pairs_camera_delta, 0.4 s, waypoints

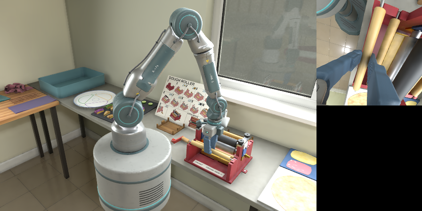R 257 212 1206, 0 90 43, 65 -33 68, 20. Base. Camera 838, 0 -90 -43

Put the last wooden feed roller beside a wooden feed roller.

position x=+0 y=+16 z=+8 rotation rx=+0.3 ry=-0.6 rz=+0.1 grip=-9 | base forward=-1 left=+0 turn_left=+0.0
